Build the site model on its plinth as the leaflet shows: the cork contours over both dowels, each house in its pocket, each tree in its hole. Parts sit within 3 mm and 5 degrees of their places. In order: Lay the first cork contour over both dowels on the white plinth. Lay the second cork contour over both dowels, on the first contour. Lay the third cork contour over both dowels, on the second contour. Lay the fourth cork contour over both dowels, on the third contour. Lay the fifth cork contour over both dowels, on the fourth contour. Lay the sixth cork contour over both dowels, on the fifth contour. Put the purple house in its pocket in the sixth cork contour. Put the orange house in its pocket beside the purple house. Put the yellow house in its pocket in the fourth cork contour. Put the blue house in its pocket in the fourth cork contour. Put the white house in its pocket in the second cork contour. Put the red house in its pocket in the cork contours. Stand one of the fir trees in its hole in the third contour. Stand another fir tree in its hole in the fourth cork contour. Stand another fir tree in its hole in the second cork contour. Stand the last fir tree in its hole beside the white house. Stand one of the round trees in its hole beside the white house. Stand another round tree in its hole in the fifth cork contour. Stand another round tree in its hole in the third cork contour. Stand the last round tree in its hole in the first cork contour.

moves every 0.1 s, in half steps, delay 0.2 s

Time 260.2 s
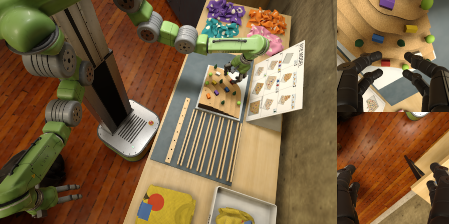C564 R403698257500600500591500541126t518426647i518574647m482574647r482426647e409661329 L589718416490599510445486583038t519527647i518473647m482473647r482527646e521669426

L477494547494582498500e460522524
L475498546494580498500e462526525
L475500546494580500500e464526523
L477506547496582501500
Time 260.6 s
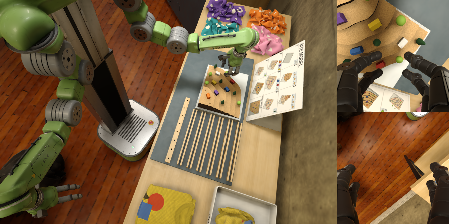C564 R403698257500600500591500541126t518426647i518574647m482574647r482426647e409661329 L585717425498599510499490600038t519527647i518473647m482473647r482527646e512674431

L479512548495582502500
L477520547495582502500
L478526545494582504500
L478530545494580504500
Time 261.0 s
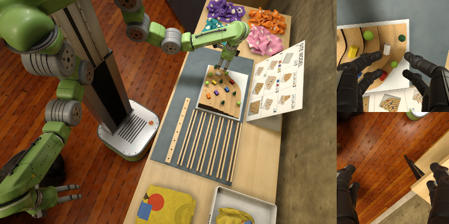C564 R403698257500600500591500541126t518426647i518574647m482574647r482426647e409661329 L580720435502600506554494584038t519527647i518473647m482473647r482527646e506681436

L480530546495578502500
L478532543495574502500
L481530536497562503500
L487528525499546502500
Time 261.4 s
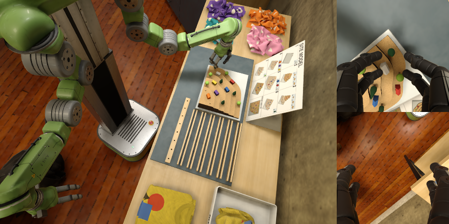C564 R403698257500600500591500541126t518426647i518574647m482574647r482426647e409661329 L576726443501600501591499542038t519527647i518473647m482473647r482527646e502687440

L493520514500526500500
L497514508500510500500
L499506504
L497502501500500500500
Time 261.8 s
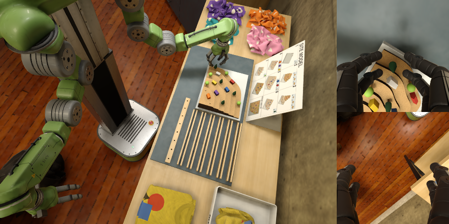C564 R403698257500600500591500541126t518426647i518574647m482574647r482426647e409661329 L575731447500600500598500521038t519527647i518473647m482473647r482527646e501689442

hold
hold
L500508500t500497500i500503500m500503500r500498500
L500516500t500491500i500509500m500509500r500492500
L498520499500502500500t500496500i500502500m500502500r500497500
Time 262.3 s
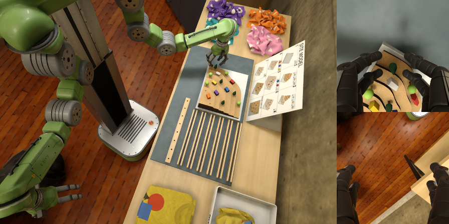C564 R403698257500600500591500541126t518426647i518574647m482574647r482426647e409661329 L575731447500600500598500521038t519527647i518473647m482473647r482527646e500690442

L497518501t500495499i500507498m500507498r500493499
L499514502t500498500i500503500m500503500r500499500
L499508502t500495500i500504500m500504500r500496500
Li500503501m500503501r500497501
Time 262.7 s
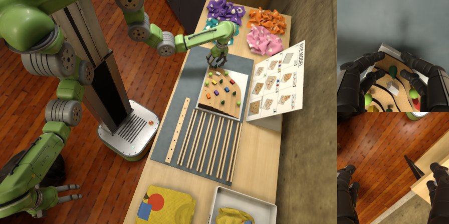C564 R403698257500600500591500541126t518426647i518574647m482574647r482426647e409661329 L575735447500600500598500520024t519520646i518480646m482480646r482521646e500691442

Li500503500m500503500r500496500
Lt500498499i500503499m500503499
Lt500494498i500508497m500508497r500493497
Lt500500501i500501500m500501500r500498500
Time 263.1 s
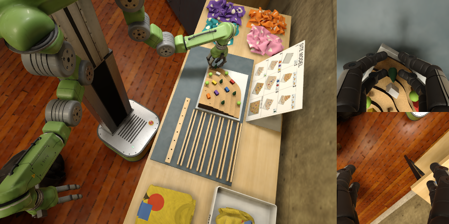C564 R403698257500600500591500541126t518426647i518574647m482574647r482426647e409661329 L575736447500600500598500520016t519516646i518484647m482484647r482517647e500691442

Lt500502501
L498500499504500499500m500499501r500499501
L497498497507500498500i500498501
L497498497510500497500
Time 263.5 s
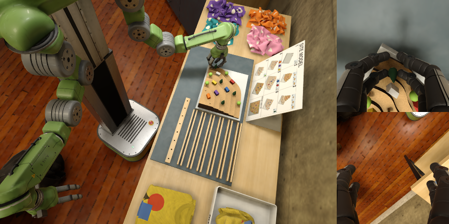C564 R403698257500600500591500541126t518426647i518574647m482574647r482426647e409661329 L575736447500600500598500520013t519515647i518486646m482484647r482516647e500691441

L499498497510500497500m500501500
L498498499507500498500r500498500
hold
Lr500498499
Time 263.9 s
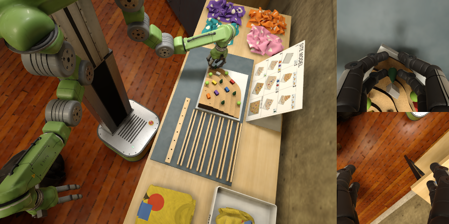C564 R403698257500600500591500541126t518426647i518574647m482574647r482426647e409661329 L575736446502600507598497520015t519516647i518485647m482484647r482516647e498692440

hold
Lt500502500i500497500m500499499r500501499
Lt500506500i500494500m500495499r500506499
Lm500494499r500507499
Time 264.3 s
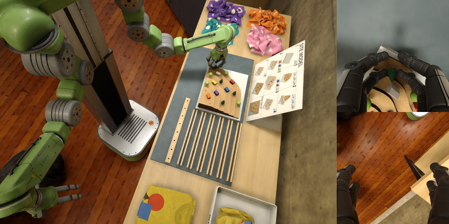C564 R403698257500600500591500541126t518426647i518574647m482574647r482426647e409661329 L575736446502600507598496520015t519516647i518485647m482483647r482515647e498692440

Lm500496500r500505500
hold
L499494502
L497484501
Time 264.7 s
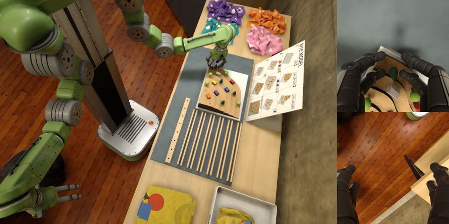C564 R403698257500600500591500541126t518426647i518574647m482574647r482426647e409661329 L575736446502600507598496520027t519521647i518479647m482478646r482521646e498692440

L496468499
L496452494
L488436485497500501500
L481426476496500501500
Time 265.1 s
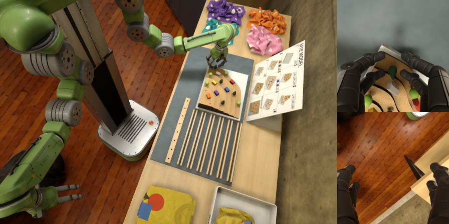C564 R403698257500600500591500541126t518426647i518574647m482574647r482426647e409661329 L574731446502600507598496520027t519522647i518479647m482478646r482522646e499690440

L474418465493500502500
L470416460492500504500
L470420460492500504500
L473430463
